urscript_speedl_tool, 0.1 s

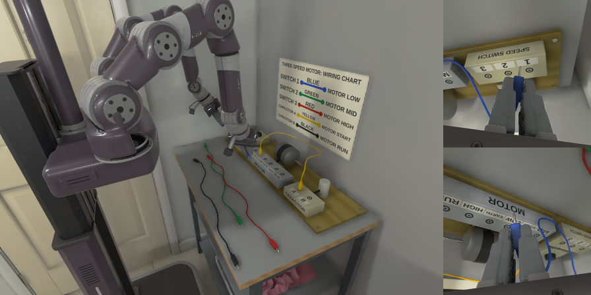R 77 463 794, 26 86 44, -90 5 43, 11. L -25 460 1087, 49 87 10, -2 -11 99, 11. Base. Camera 610, -3 49 87, 100 6 0

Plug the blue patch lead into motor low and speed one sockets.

speedl(in_tool([-0.153, 0.005, 0.169, 0.05, -0.88, 0.29]), a=5) # right
rq_move(255) # right
speedl(in_tool([-0.059, 0.084, 0.116, -0.03, -0.87, -0.35]), a=5) # left
rq_move(255) # left
set_base([0.000, 0.000, 0.00])
